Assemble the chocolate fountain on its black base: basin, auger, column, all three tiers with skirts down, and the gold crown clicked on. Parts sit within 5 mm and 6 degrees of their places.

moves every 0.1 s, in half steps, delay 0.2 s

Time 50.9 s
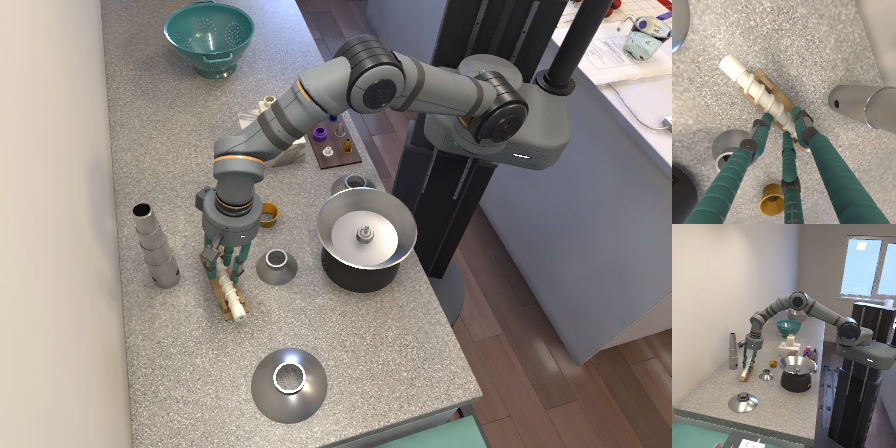C553 R457714382481598493414480453036e521611406

R551424515532498525500
R545432517533498524500
R544434516533498524500
R542436515533498524500
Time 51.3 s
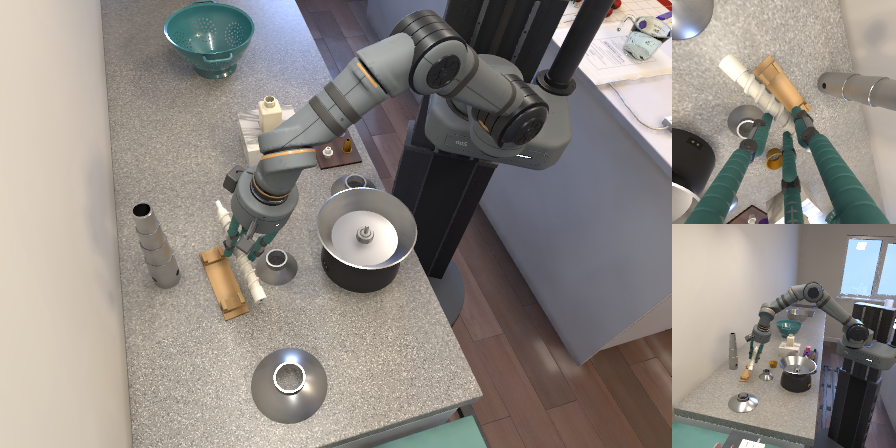C553 R468697384465593510419475446036e542600402

R540438514533498524500
R538440513534498522500
R538442513534498522500
R541444512534500522500
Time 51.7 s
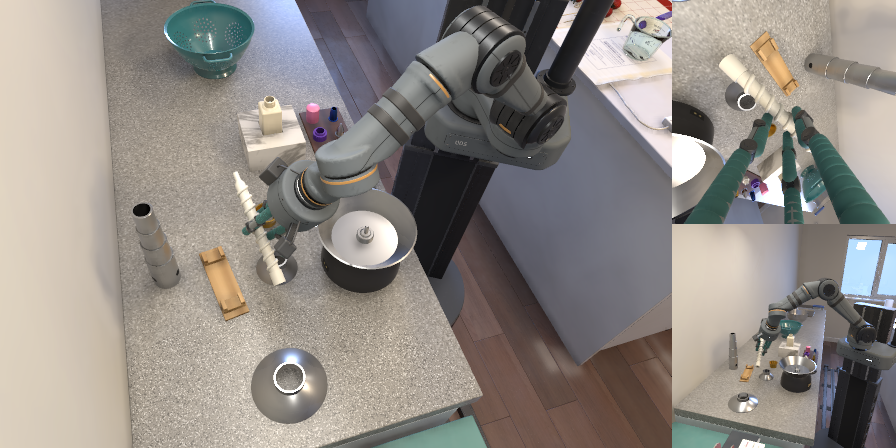C553 R476685387452583527424475440036e553597399

R545450514534500522500
R547456513535500520500
R548462511535502520500
R552468513535502520500
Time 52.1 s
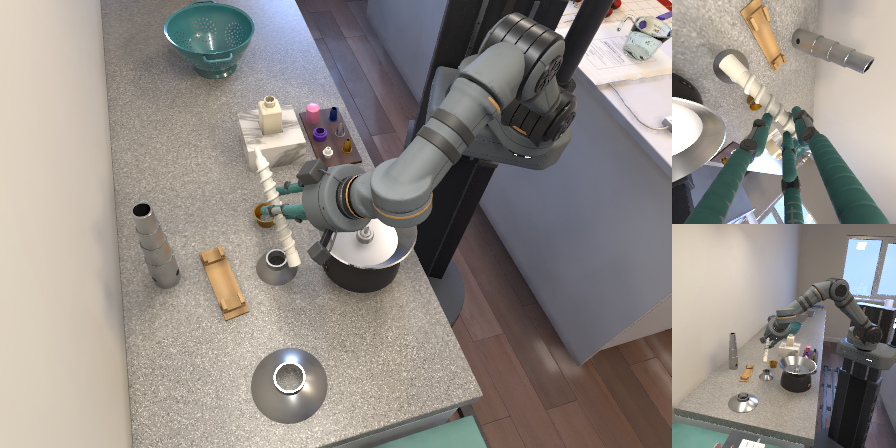C553 R486673390438564546429480433036e567596394

R558474514535502520500
R563480517535502520500
R568486517535504520500e538540465
R574494518535504520500
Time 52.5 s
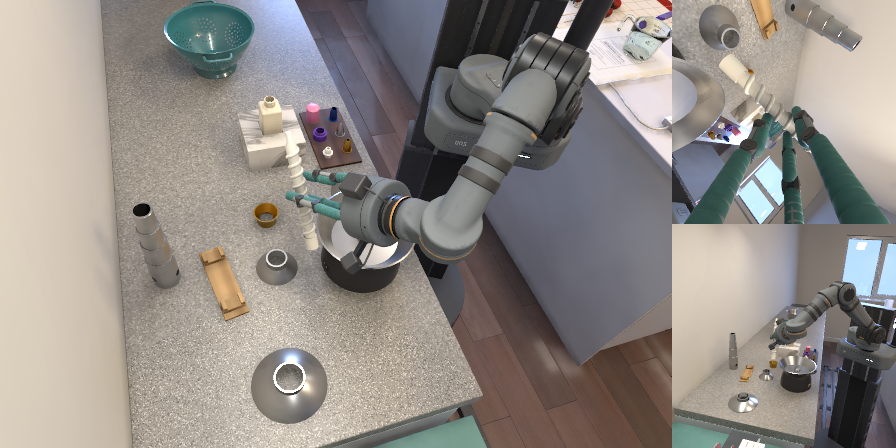C553 R496667393432545558430486430036e573599389

R582500520534506517500
R588504520532506516500
R587508520528506515500
R564516515521504511500
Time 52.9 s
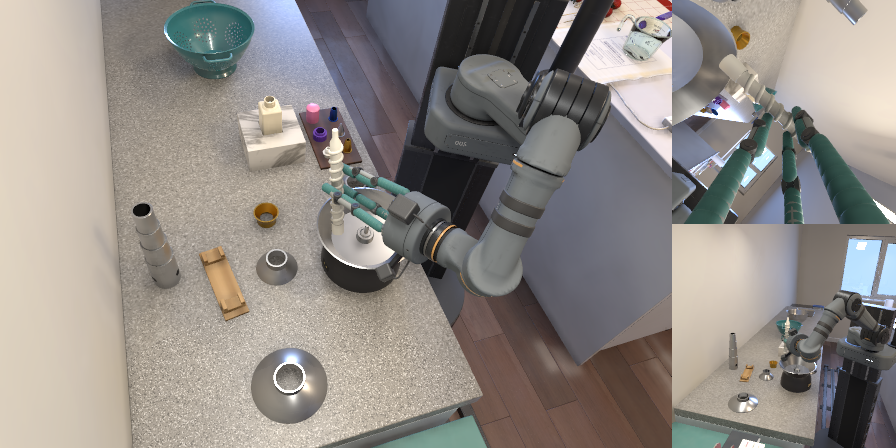C553 R512665397429519568430494429036e582607382

R539522511512504506500
R515518506
hold
hold
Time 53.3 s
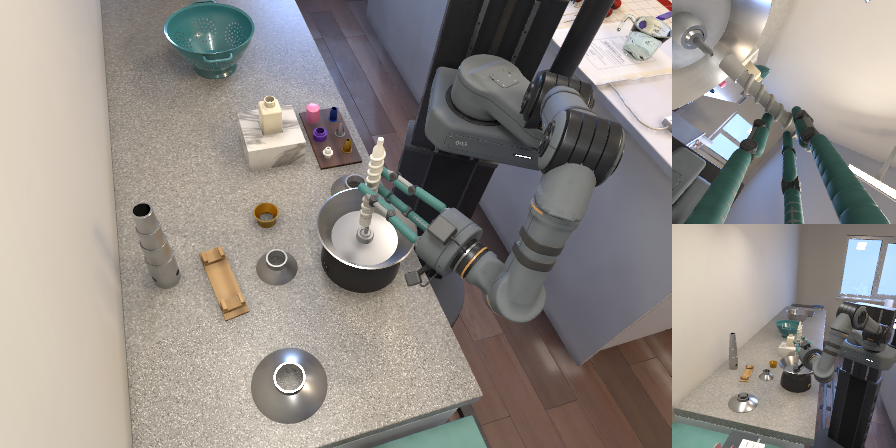C553 R527669400430501572428499430036e588618375

hold
hold
R502504501
R503508499
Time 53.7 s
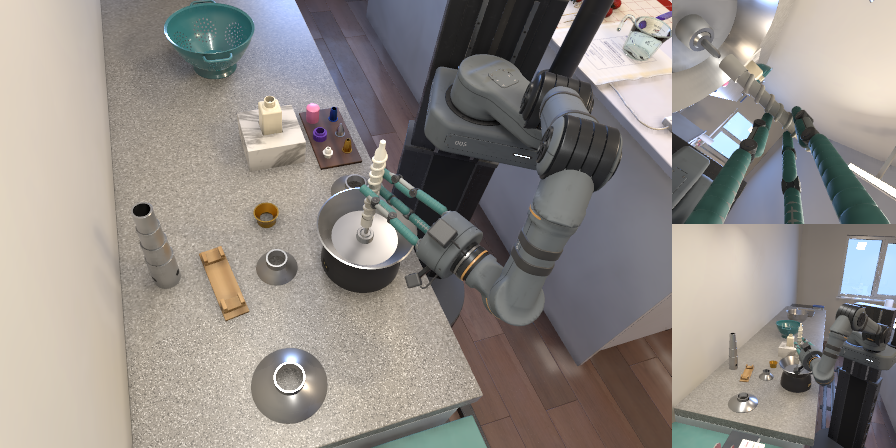C553 R527669400431502572428499431036e588617375

R504512500
R504512500
R502512501
R500510500
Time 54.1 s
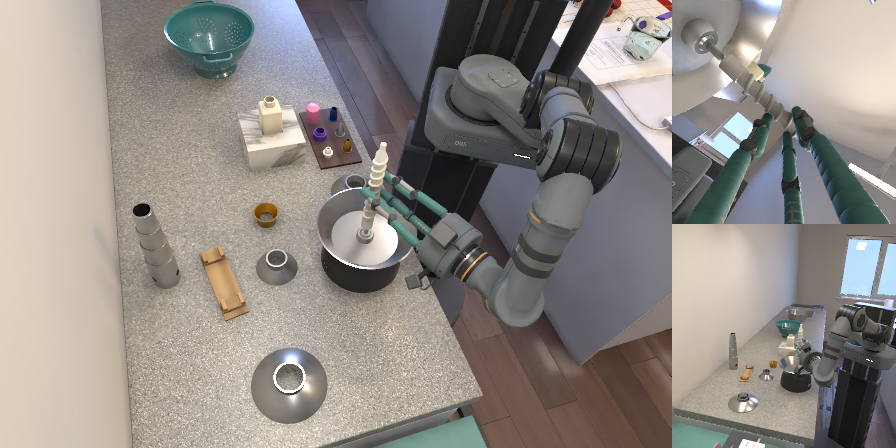C553 R527671400431502572428499431036e588619375

R500510500
R500512500
R500512500
R500512500
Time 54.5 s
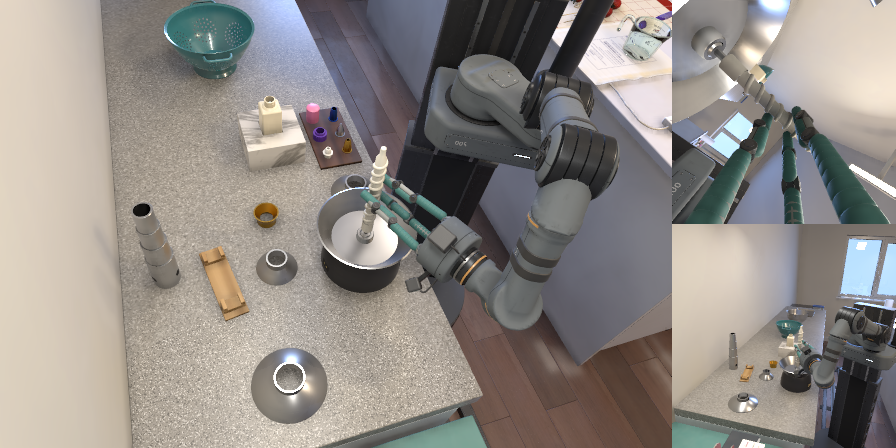C553 R528673400431502572428499431036e588620374

R500510500
R500510500
hold
hold
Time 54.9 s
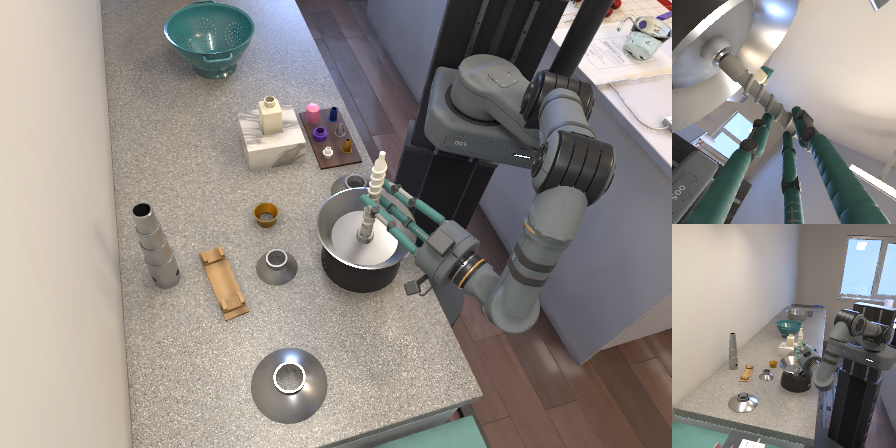C553 R528676400431502572428499431036e588623373

R499500502501500498526
hold
R500500500500500500500
hold
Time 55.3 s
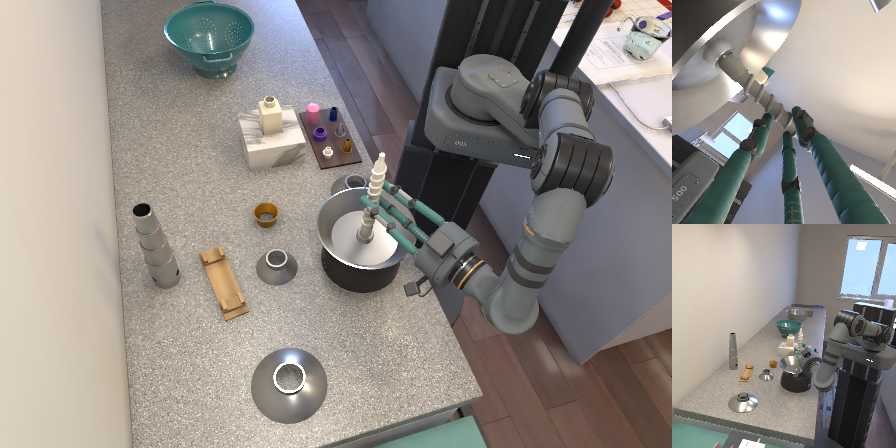C553 R527676400431502572428500431040e588623373

hold
hold
hold
hold
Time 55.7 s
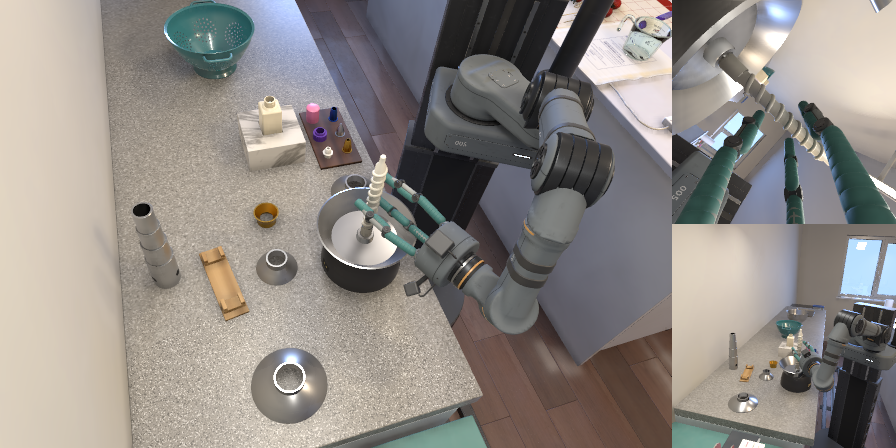C553 R528676400431502572428500431062e588623373

hold
hold
hold
hold
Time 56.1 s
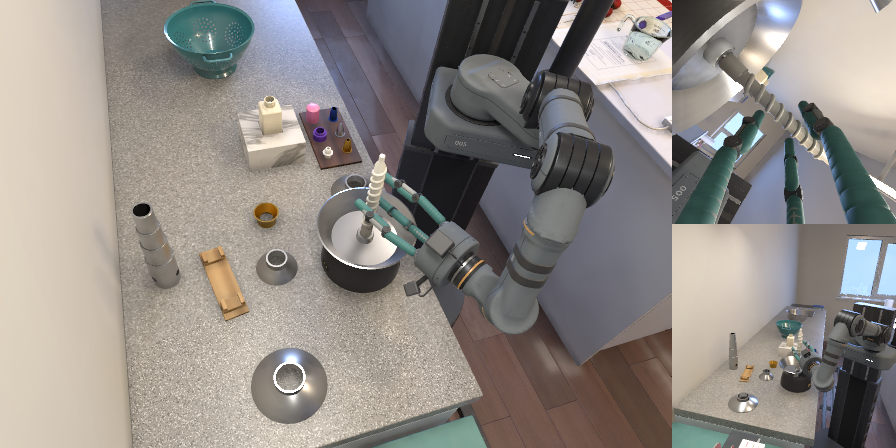C553 R527676400431502572428500431062e588623373

hold
hold
hold
hold
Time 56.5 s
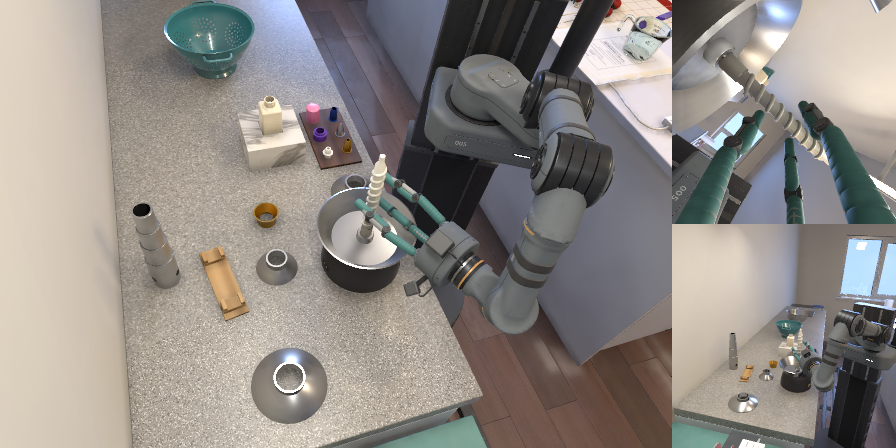C553 R527676400431502572428500431062e588623373

R522494480
R542482458497500501503
R549456453491496500500
R542428461483494498500
